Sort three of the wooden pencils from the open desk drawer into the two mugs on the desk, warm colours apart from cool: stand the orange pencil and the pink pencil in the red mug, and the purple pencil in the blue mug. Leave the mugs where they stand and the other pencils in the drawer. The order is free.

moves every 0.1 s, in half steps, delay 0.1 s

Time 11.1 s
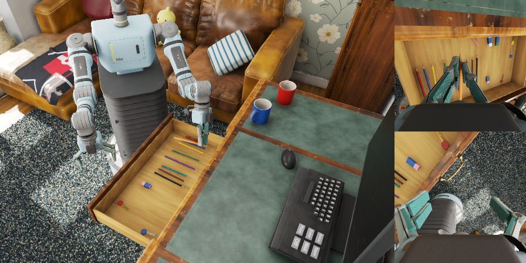C546 R399747443500600500404500471120e382710498 L507742471502589454449462423006e490730541

L576440536478492482500
L580452546482490483500
L582460554487488483500
L582466561492484481500
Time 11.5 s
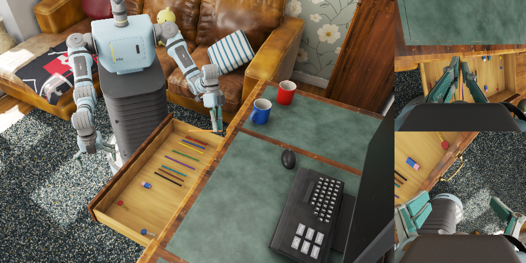C546 R399747444500600500404500471120e382710498 L524730481517580443449457426006e503731551

L582468565493482480500
L581468567496482479500
L578466568500484481500
L577464570502484480500
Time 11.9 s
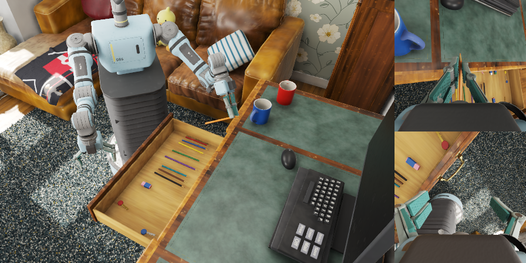C546 R399747444500600500404500471120e382710498 L540723494534575443452462421006e515729563

L576460571504484481500
L573456569504484481500
L569454567506486483500
L569452567508486484500
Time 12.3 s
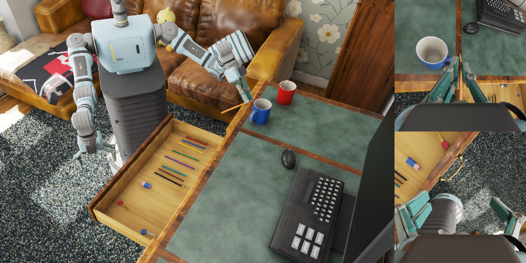C546 R399747444500600500404500471120e382710498 L556713508549571449456470416006e526721575

L569450567508484484500
L570448565508484484500
L571448564505482484500
L573450560503482483500
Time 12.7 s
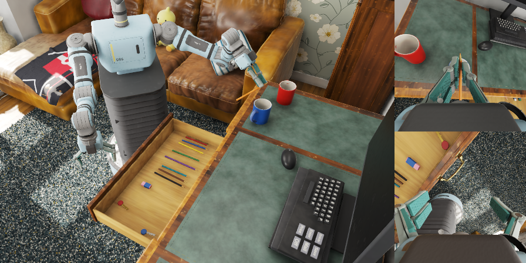C546 R399747444500600500404500471120e382710498 L571702522561567458462478410006e532712583

L577452558504480481500
L583452557505480480500
L585458553504478477500
L588466548504476474500
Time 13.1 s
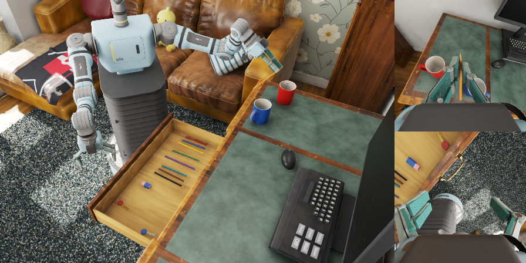C546 R399747444500600500404500471120e382710498 L588692533574559469473485405006e534706586

L592472546505474473500
L592482541509472473500
L590492537511472474500
L579504531512474477500
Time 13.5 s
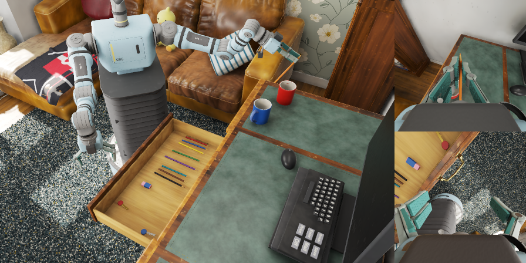C546 R399747444500600500404500471120e382710498 L608687542588547488489494401006e533705582

L566510523511480481500
L538510514507488488500
L511506504
hold
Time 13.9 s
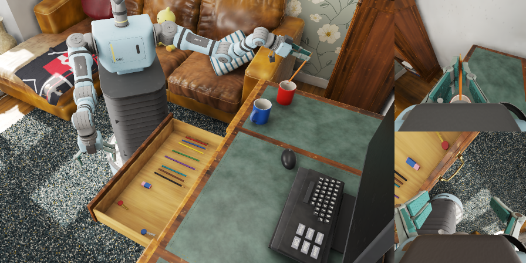C546 R399747443500600500404500471120e382710498 L617689545592539498498500400006e532706579

hold
hold
L498528499
L495556497
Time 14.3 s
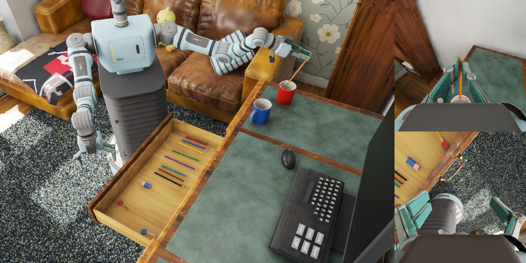C546 R399747443500600500404500471120e382710498 L617690545592539498498500400006e532707580

L489578498
L486588501
L485586502
L485574502501500503500
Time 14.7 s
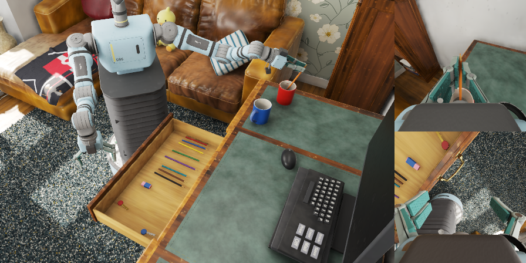C546 R399747444500600500404500471120e382710498 L614707545592538498498500400006e532715590

L487554502
L493538500
L496518500
hold
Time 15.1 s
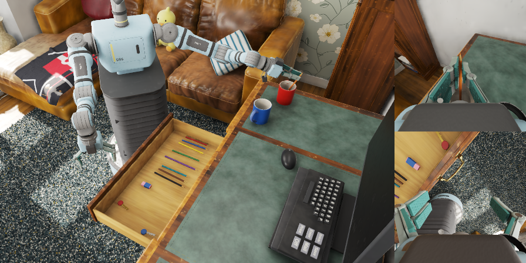C546 R399747444500600500404500471120e382710498 L613715545592539499498500400006e531717593

L499502502
hold
L500502500
L500502500500500500518
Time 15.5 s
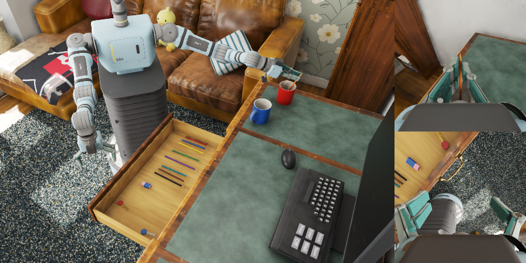C546 R399747444500600500404500471120e382710498 L613715545592539498498500400006e531717593

hold
hold
hold
L494498499
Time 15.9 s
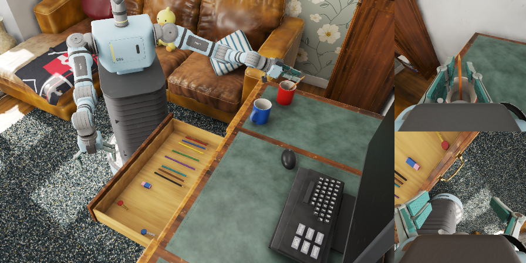C546 R399747444500600500404500471120e382710498 L613715545592539498498500400025e531717593

L469486489500502500500
L444474476499506502500
L429478455497510505500
L424488436498516508500
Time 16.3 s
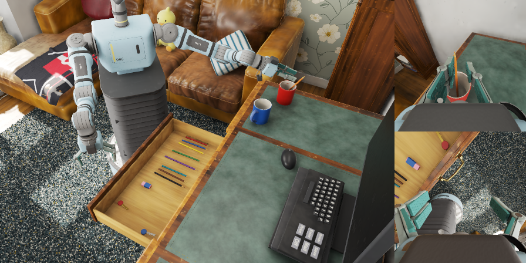C546 R399747444500600500404500471120e382710498 L602711540591540494494499400025e531718592

L424496424498520508500
L423500422495522509500
L421504422493522508500
L419504428493522508500
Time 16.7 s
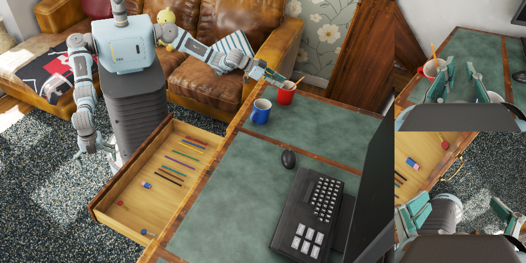C546 R399747443500600500404500471120e382710498 L586711524587545480480495402025e526724580

L412506436492522509500
L408508440491522511500
L406514446491520511500
L405522452491520511500
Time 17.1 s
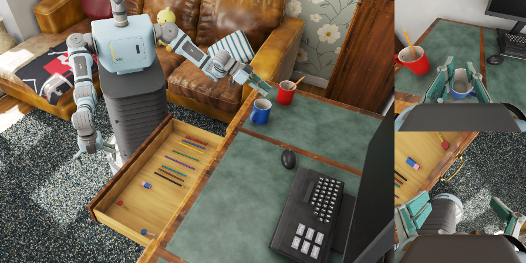C546 R399747444500600500404500471120e382710498 L567712511580549465466488407025e518731571

L405530457492520514500
L406538458495518516500
L410546460498516515500
L412552459501516514500
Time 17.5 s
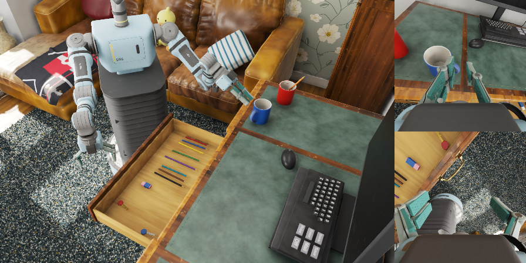C546 R399747444500600500404500471120e382710498 L547719503570554453456480412025e507739563

L415558459504514516500
L415564459506512517500
L420566459508512519500
L422568458510512522500
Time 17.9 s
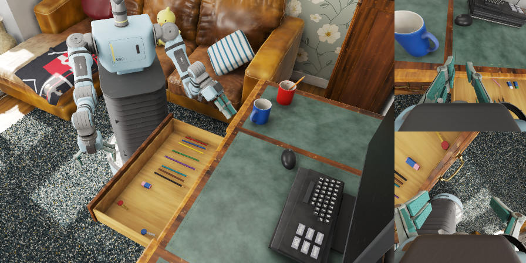C546 R399747443500600500404500471120e382710498 L529732494558564449451478416025e489746557

L426568456513512524500
L427570454516510528500
L435566457518508529500
L440564460518508532500
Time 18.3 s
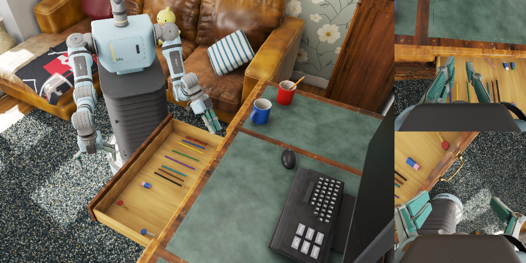C546 R399747443500600500404500471120e382710498 L514746484542579455450478416025e478745550

L448560462520508533500
L454554463520506533500
L461552465521504531500
L462550466521504531500
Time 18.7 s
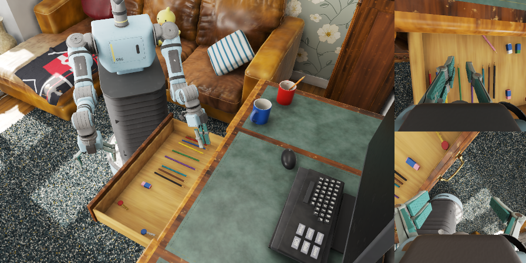C546 R399747444500600500404500471120e382710498 L504759476520592467451481415025e477739543

L466548468518506532500
L468546467516504531500
L471542471515502530500
L474536477512502526500
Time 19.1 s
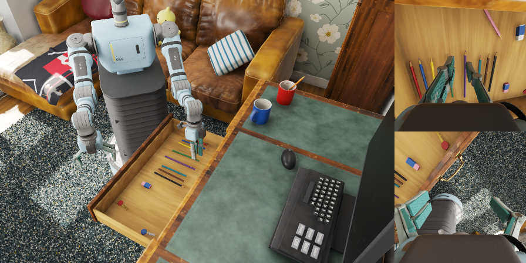C546 R399747443500600500404500471120e382710498 L496769469499598481453483413025e480728536

L486520489506502517500
L498506496
L503502499
hold
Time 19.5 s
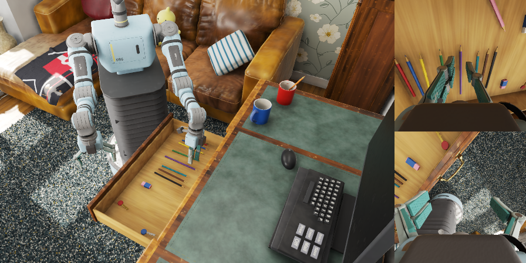C546 R399747444500600500404500471120e382710498 L494771468491598484454482413025e482723534

L501506498
L499520495498500499500
L497534493
L495540492
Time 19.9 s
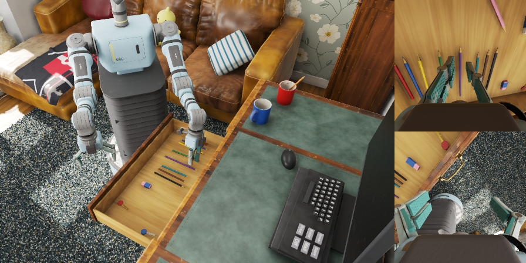C546 R399747443500600500404500471120e382710498 L494775467491598483453481413025e481723534

L497536493
L499530495
L500522496
L499512497
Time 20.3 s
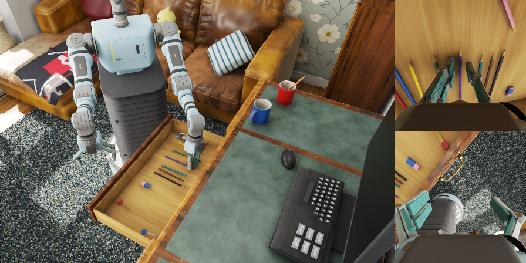C546 R399747443500600500404500471120e382710498 L493781466491598483453481414025e481722533

hold
hold
L499510497500500500475
L501512498
L499512497
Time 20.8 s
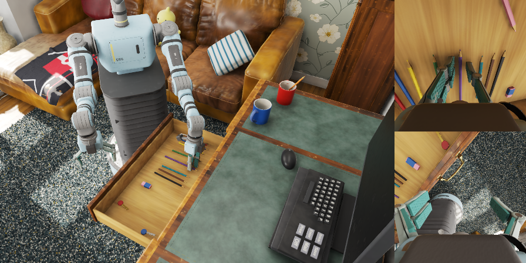C546 R399747444500600500404500471120e382710498 L493781466491598484453482414019e481721533

hold
hold
hold
hold
hold
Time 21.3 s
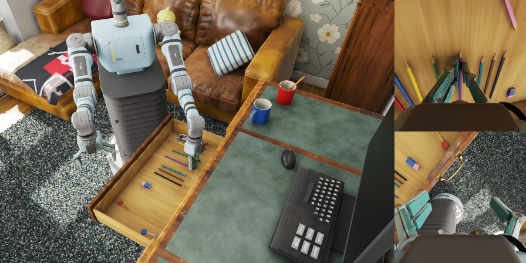C546 R399747444500600500404500471120e382710498 L493782466491598483453481414006e481721533

L505488499497500498500
L511468502494500494500
L515450507491502492500
L515440509487502490500
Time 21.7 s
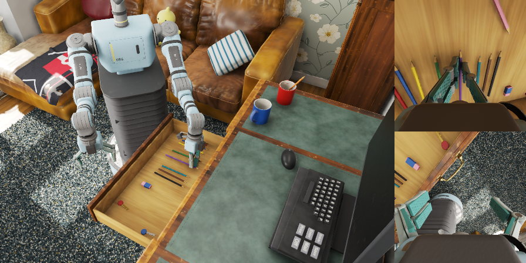C546 R399747443500600500404500471120e382710498 L495774466496597477452478415006e481727536

L515432514485502486500
L515426518483500485500
L521420524480498483500
L529416529477498479500
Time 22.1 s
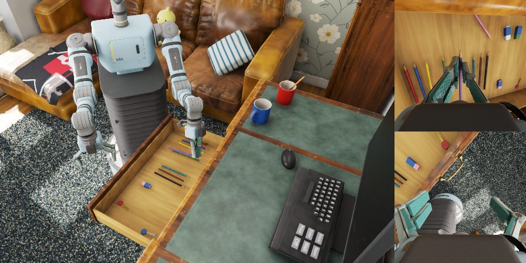C546 R399747443500600500404500471120e382710498 L499759470505593465449472418006e480735541

L544418528479498476500
L557418522481496473500
L570420516482496471500
L577424511485496470500
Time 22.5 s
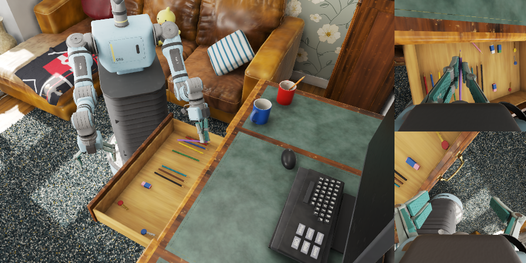C546 R399747444500600500404500471120e382710498 L509741475523584451445470422006e484736544

L584426511490496471500
L585426514491496472500
L582428519493494473500
L581428525492494474500
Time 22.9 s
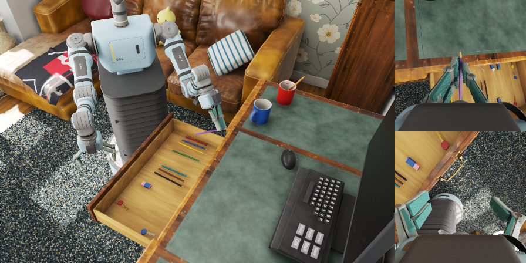C546 R399747444500600500404500471120e382710498 L527726478540575447442476422006e493731544

L578426530491494476500
L574428533493494477500
L572430536494496478500
L571430538494496478500
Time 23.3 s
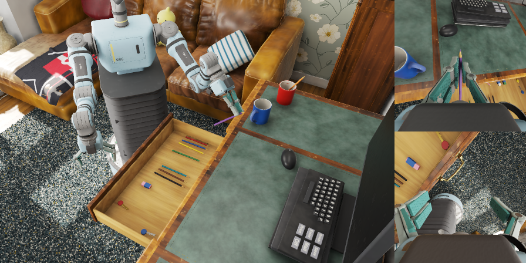C546 R399747444500600500404500471120e382710498 L543710484553564445441481422006e504725547

L572430539493496480500
L573428541493498480500
L575434542493498480500
L578440545493498480500
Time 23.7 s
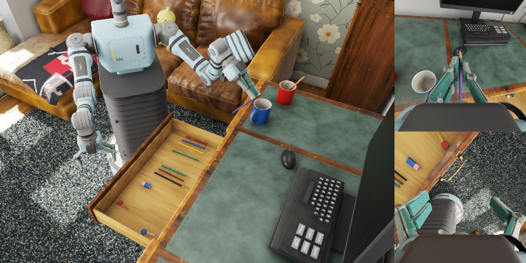C546 R399747444500600500404500471120e382710498 L559694493562554443439486422006e516717554

L583454545494496478500
L584470546498496476500
L577492543501496475500
L563508538502496478500
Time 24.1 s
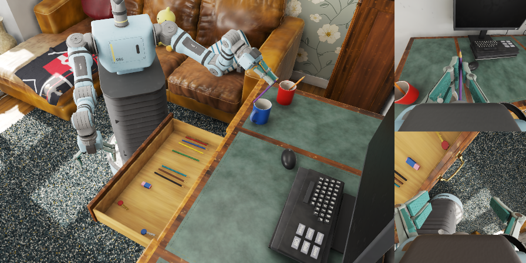C546 R399747444500600500404500471120e382710498 L576687502571542443439495421006e525714566

L538510523501498487500
L512506507
hold
hold
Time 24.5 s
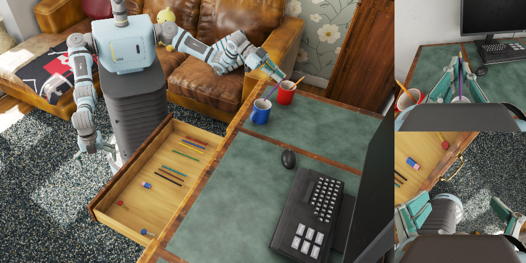C546 R399747444500600500404500471120e382710498 L581688505573538444440499420006e527714572

hold
L497532501503500499500
L493560503
L490580505
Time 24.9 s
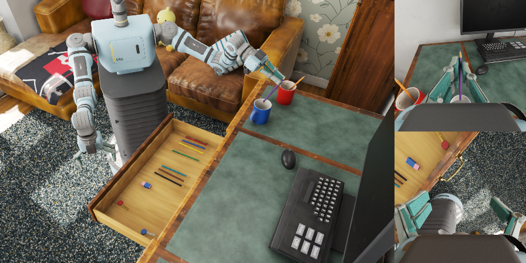C546 R399747444500600500404500471120e382710498 L580694505574538445440500420006e527718575

L488588509
L487584511
L488572509
L491554507
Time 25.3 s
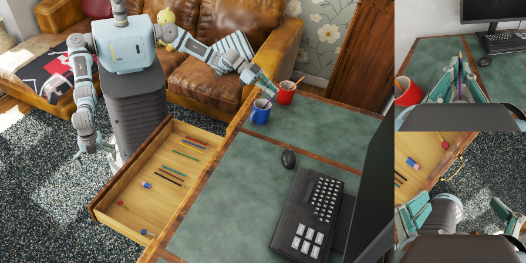C546 R399747444500600500404500471120e382710498 L578711507574538445440500420006e527725587

L494538506
hold
L499506502
hold
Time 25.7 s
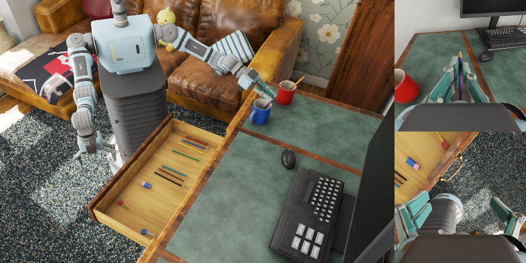C546 R399747444500600500404500471120e382710498 L577715507574538444440500420006e527726590

hold
L500504500502498501518
hold
hold
hold
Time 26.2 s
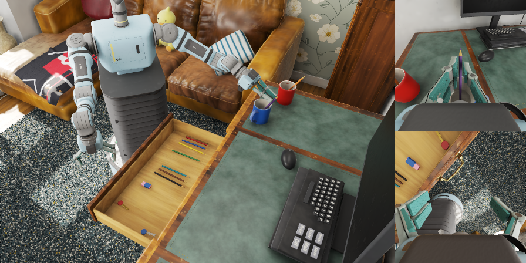C546 R399747443500600500404500471120e382710498 L577715507574539445440501420024e526726589

hold
hold
L485494502500504500500
L457482505502508501500
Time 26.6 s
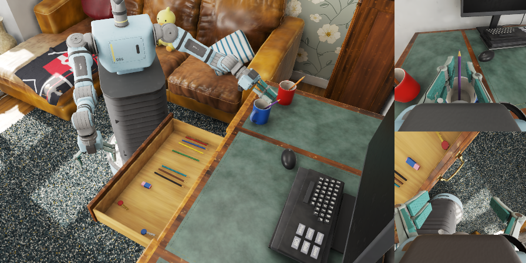C546 R399747443500600500404500471120e382710498 L576715507573539445439501420025e527726589

L435486491503514502500
L425504462507522504500
L424522436509528505500
L430530423509528505500
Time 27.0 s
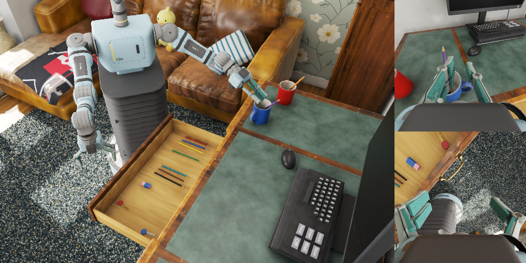C546 R399747444500600500404500471120e382710498 L561715501564543437429503430025e523730583

L432532419510528506500
L432530422510528506500
L430528423509526508500
L431528424511524509500
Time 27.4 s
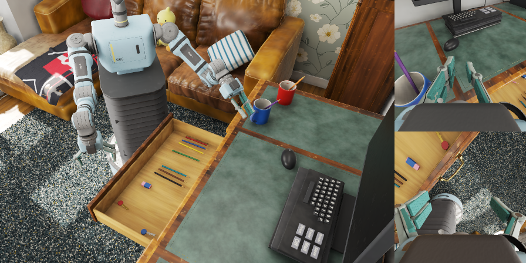C546 R399747444500600500404500471120e382710498 L547721484549551430417504444025e511736566

R496502500 L429528425513524510500
R490504497500502500500 L427526428511522509500
R483502494499504502500 L424526429512524507500
R473502491499506502500 L423526430512524507500
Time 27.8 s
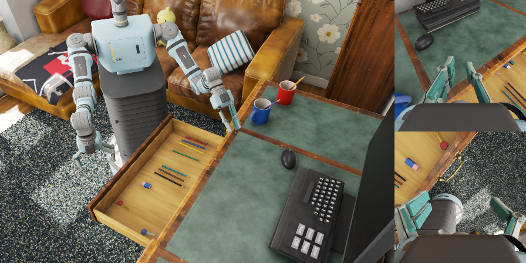C546 R397747443499600500404499472120e381710498 L532727468534561428409503459025e499735551

R466502487497506501500 L422524432510524506500
R460502485496508502500 L421524434510524503500
R454500484498510503500 L421526437511522504500
R451500485498510503500 L420528438511522504500
